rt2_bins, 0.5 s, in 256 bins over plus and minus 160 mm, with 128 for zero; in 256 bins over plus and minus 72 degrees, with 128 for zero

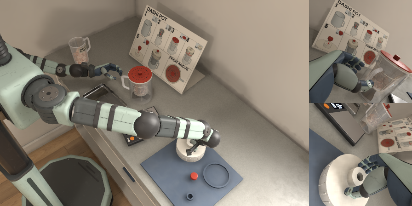R 438 -527 67, 0 0 -100, 46 89 0, 57, tips 12 4 105, 18 75 105, 3 74 105, -11 75 102. L 487 -38 117, 14 -98 -17, -99 -14 0, 37, tips 13 -15 104, 18 -65 105, 4 -65 105, -11 -65 102. Base. Camera -142 -815 1130, 47 40 -78, 65 -76 0

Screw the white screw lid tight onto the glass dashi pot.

0 128 128 127 128 128 128 71 128 128 128 128 128 128 128 128 128 128 128 128 131 105 118 128 128 128 135 128 128 128 128 128 128 128 128 128 128 128 128 128 128 128
